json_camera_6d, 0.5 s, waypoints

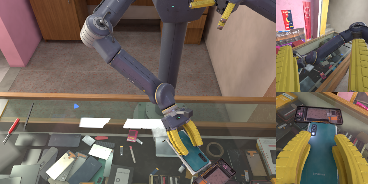R 202 218 829, 46 88 -11, -84 39 -37, 49. L 242 -283 785, -76 52 -39, -64 -68 36, 110. Camera 798, 0 -68 -74
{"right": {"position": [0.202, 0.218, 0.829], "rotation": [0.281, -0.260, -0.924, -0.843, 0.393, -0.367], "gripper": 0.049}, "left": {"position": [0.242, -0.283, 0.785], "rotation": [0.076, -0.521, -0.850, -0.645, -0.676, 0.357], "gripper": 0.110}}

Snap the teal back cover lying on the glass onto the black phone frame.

{"right": {"position": [0.202, 0.216, 0.827], "rotation": [0.287, -0.255, -0.923, -0.843, 0.390, -0.370], "gripper": 0.063}, "left": {"position": [0.242, -0.283, 0.785], "rotation": [0.076, -0.521, -0.850, -0.645, -0.676, 0.357], "gripper": 0.110}}
